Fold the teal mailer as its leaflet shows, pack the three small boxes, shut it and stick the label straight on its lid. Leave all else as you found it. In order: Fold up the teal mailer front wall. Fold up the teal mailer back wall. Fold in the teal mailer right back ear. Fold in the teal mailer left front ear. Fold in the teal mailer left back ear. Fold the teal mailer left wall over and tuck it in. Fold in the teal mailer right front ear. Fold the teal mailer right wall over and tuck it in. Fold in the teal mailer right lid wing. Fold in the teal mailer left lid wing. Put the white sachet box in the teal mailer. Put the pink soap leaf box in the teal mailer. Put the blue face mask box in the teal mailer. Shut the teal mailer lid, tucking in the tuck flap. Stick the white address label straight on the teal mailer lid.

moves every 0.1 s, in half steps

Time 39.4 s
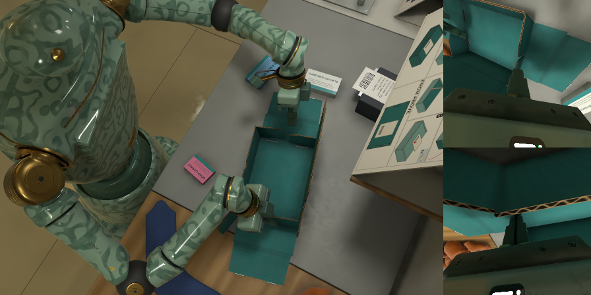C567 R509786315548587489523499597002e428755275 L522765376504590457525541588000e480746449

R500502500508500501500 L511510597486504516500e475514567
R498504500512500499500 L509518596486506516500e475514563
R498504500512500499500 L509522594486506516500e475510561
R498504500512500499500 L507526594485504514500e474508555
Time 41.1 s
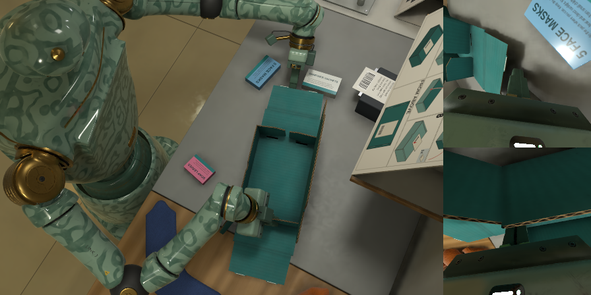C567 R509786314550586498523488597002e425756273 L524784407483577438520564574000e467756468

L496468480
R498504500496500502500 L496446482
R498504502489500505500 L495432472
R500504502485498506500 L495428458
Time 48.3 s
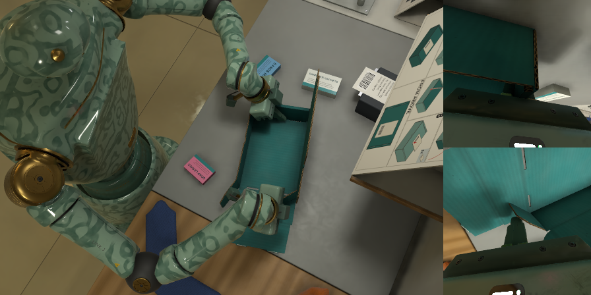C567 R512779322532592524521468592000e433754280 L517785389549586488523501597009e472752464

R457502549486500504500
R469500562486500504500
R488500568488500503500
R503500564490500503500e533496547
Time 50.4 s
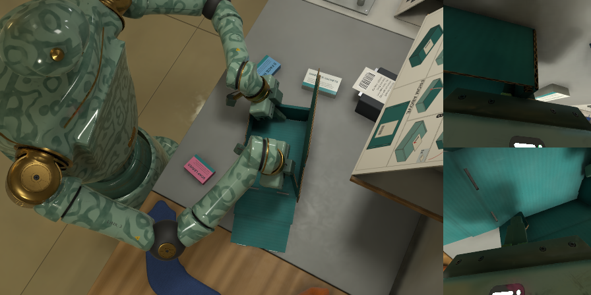C567 R517779346530594514522479595000e446751297 L517785389549586488522500597009e472752464

R483484488496498502500
R465466478493496505500
R450448484493496507500
R437440495495498507500
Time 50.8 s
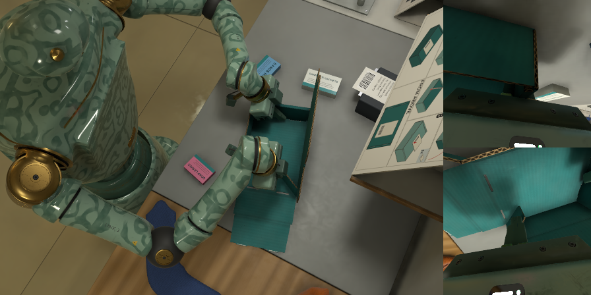C567 R510772342527596511521483596000e445747292 L517785389549586488523500597009e472752464

R421452499494500505500
R407476495494500505500
R400492491495500507500e478480448
R398500489495500507500e476482452
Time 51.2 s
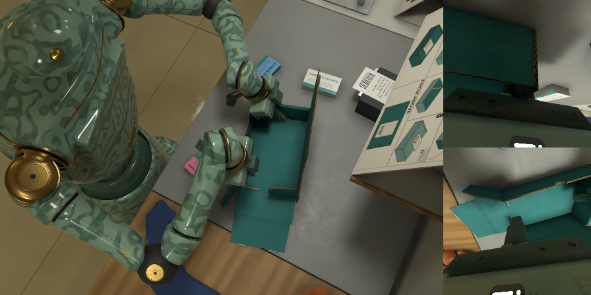C567 R492765342526596508521487597000e443741281 L517785389549586488523500597009e472752464

R398506489495500507500e477480454
R404514489495500507500e475488459
R429542492496500500500
R457572495497500492500
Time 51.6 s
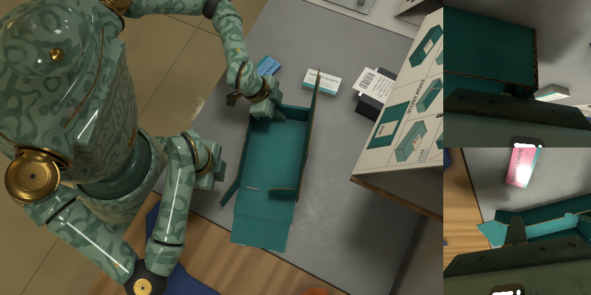C567 R474769339525597504521490597000e437741273 L517785389549586488523500597009e472752464

R481588496499500488500 L500510502
R495584493501500488500e434586507
R509554477e443556496
R525522457
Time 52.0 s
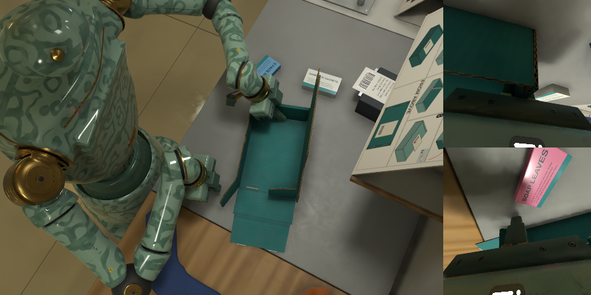C567 R472785337532595504521489597000e424757273 L517785389549586488523500597009e472752464

R543504453504500498500
R554502462508500497500
R560500477510500503500
R564498493513498509500
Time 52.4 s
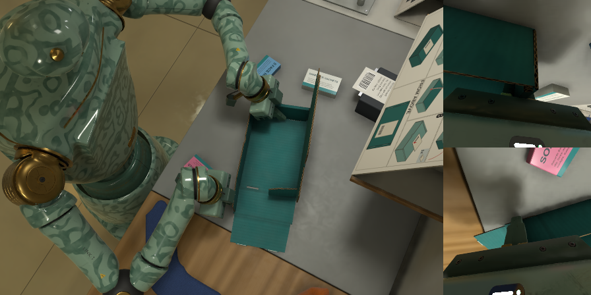C567 R483786328531595508521485597000e421756271 L517785389549586488523500597009e472752464

R564498515515498512500
R562500531514496517500
R552500546508496521500
R537500556502496522500
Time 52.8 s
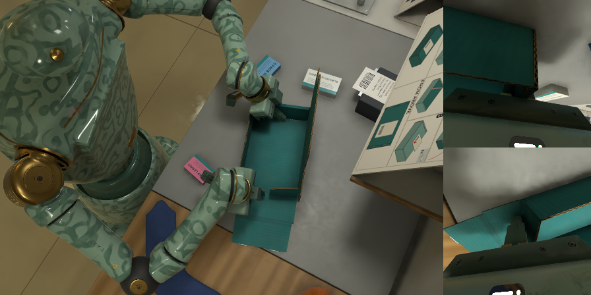C567 R495786334518597518520478595000e432754279 L517785389549586489522500598009e472752464

R517500558496496521500
R503500558492498519500e549482555
R488500554487500514500
R477500547487500510500
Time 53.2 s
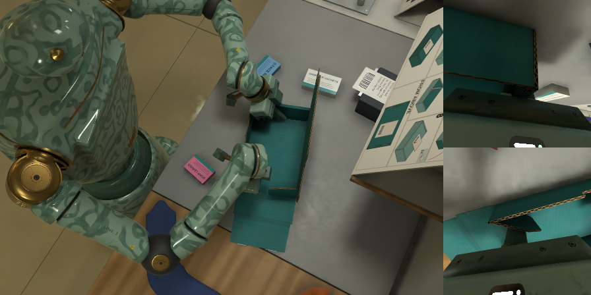C567 R496787346504599513521486597000e443750290 L517785389549586488523500597009e472752464

R474500535491500505500
R477500525
R485500512498500500500
R496496500
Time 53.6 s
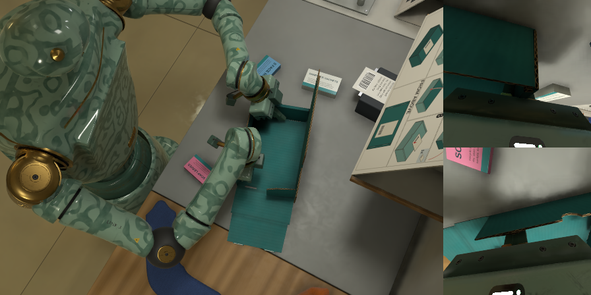C567 R492786352502600509521491597000e445748292 L517785389549586487524500597009e472752464

R518470480
R534446460
R528456467
hold
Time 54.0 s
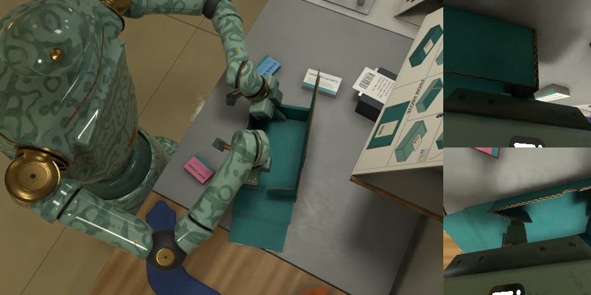C567 R496779346502600509521491597000e447742290 L517785389549586488523500597009e472752464

hold
hold
hold
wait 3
R511462489512500499500e496492486
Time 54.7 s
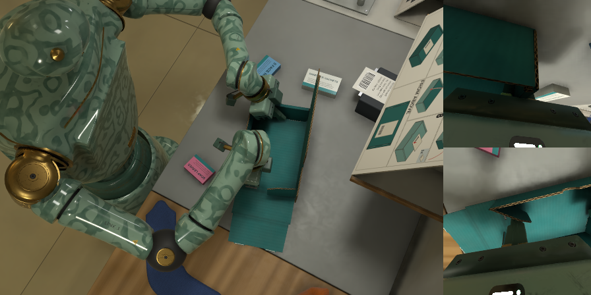C567 R497779346502600509521491597000e447742290 L517785389549586488523500597009e472752464

R521426473524500495500e492482469
R516432444527500493500e474492447
R503462421530500495500e454512435 L502510502500500496500
R493488406528500495500e438526433 L502510502496500498500
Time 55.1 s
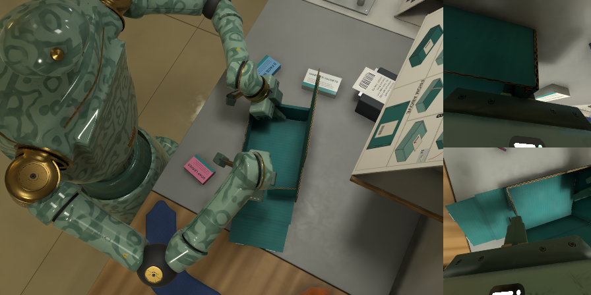C567 R499767335506596527521472594000e442741280 L517785389549586488523501597009e472752464

R489504403526502495500e431532439 L502510502492500499500
R487516405526502495500e430534450 L502510502490500499500
R489524405526500495500e431532458 L502510502490498499500
R489526405525500493500e438528467 L502510502488500499500
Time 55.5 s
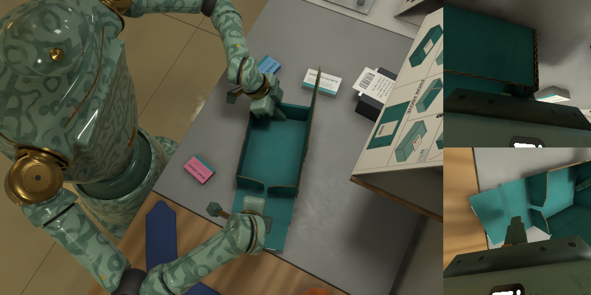C567 R497769314510589545520454586000e427748268 L517785389548586483523507597009e471752467

R489526407523500493500e445524474 L502508502488500499500
R490540417524502495500
R495554434522502496500
R498562464514500496500
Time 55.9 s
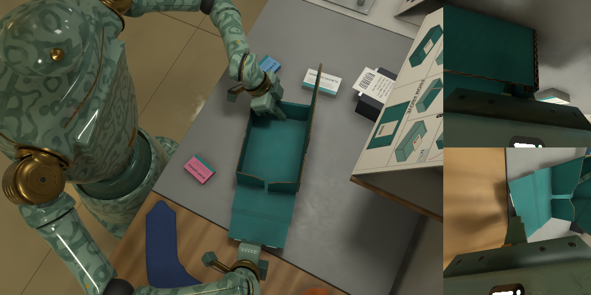C567 R495778296514579560518438576000e417753265 L517785390547586479523512597009e470752469

R501560490506500497500
R500538502502500500500
hold
R500500502
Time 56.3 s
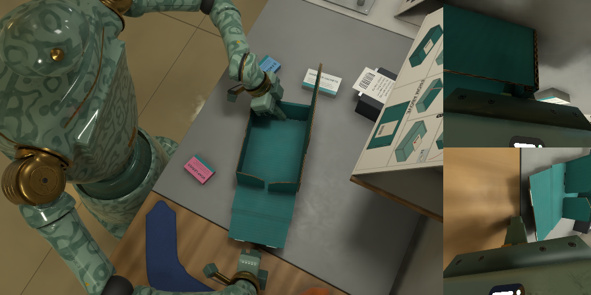C567 R494786295515576563517435574000e415757267 L517785390547586479523512597009e470752469

hold
hold
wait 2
R502498502
hold
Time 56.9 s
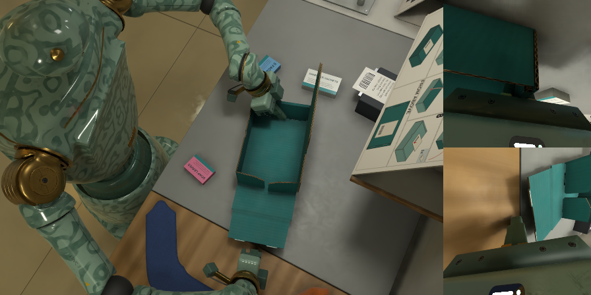C567 R494786295515577563517436575000e416757267 L517785390547586479523512597009e470752469

hold
hold
R505500526
R509498545
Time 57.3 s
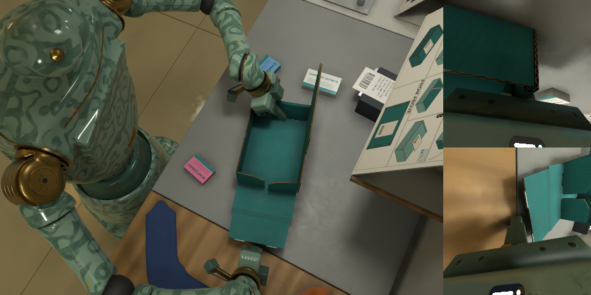C567 R495786299515577563517436575000e416757267 L517785390547586479523512597009e470752469

R509486539
R506468521e510496503 L500510500
R504448520e514486498 L500510498506500495500
R506434532 L500510498511500495500
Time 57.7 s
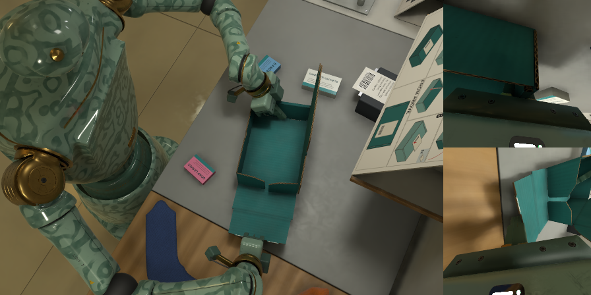C567 R497778304515577562517436575000e418756268 L517785390547586482522508597009e470752468

R509430539 L498510496515502492500
R511434547 L500510498513502492500
R515442557494500503500 L500510498509502495500
R515450563484500504500
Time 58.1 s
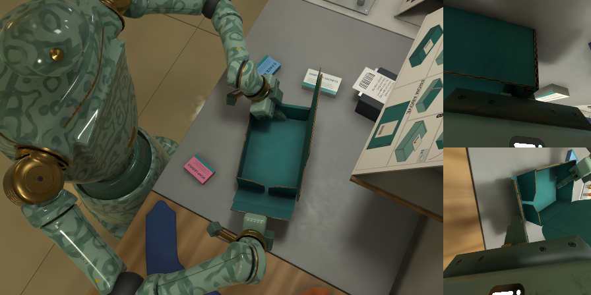C567 R499765315514579560518439577000e425750268 L517785390549586488523500597009e472752465

R516462567478500504500 L500510500502500496500
R516470571474500505500e560466533
R516482573473500507500
R518490570473500507520
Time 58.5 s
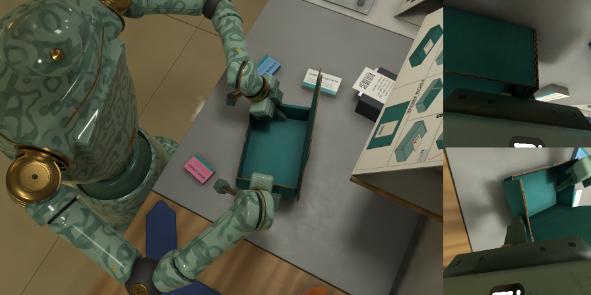C567 R503759330510589544520455587000e437742274 L517785390549586489523500597009e472752464

R514502555474500505500
R510512539474500505540
R507522523472500505525
R504528518473500507524
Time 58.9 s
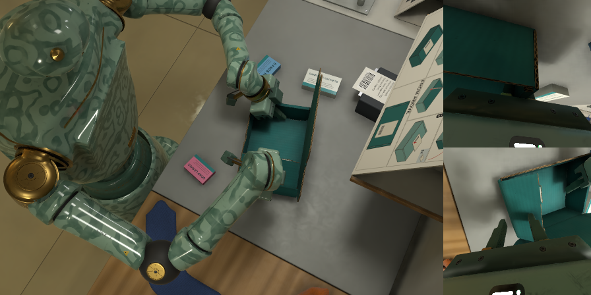C567 R504762337506597524522475594058e446735282 L517785390549586489522500597009e472752464

R503532510473500507500
R503532506472500505510
R500534504472500505500
R501536506474500505485
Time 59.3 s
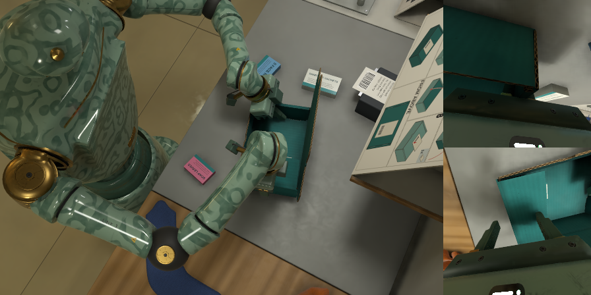C567 R505768339502600507522493597075e451732289 L517785390549586489522500597009e472752464

R503542512484500500500e508518531
R504548516493500495478e497538523
R501552508496500486500e484550504
R498554496496500480492e475554489
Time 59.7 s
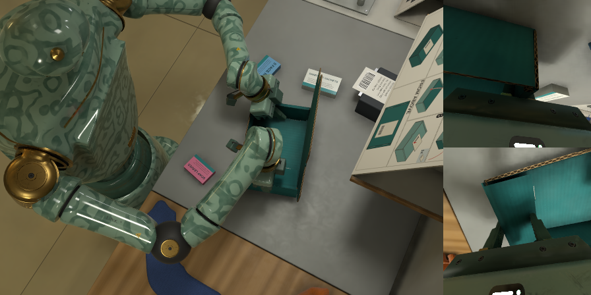C567 R505779341508600498523500597046e451738293 L517785390549586489523500597009e472752464

R497554490495498476500
R497552492496498478497
R497534490496500486500
R497514490497500494488
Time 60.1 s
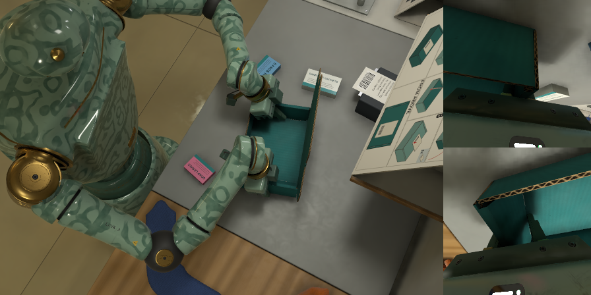C567 R505787339520598496523500597033e445747290 L517785390549586489523500597009e472752464

R499502490
R498498486500500500490
R498496486498500502490
R499496488496502502490
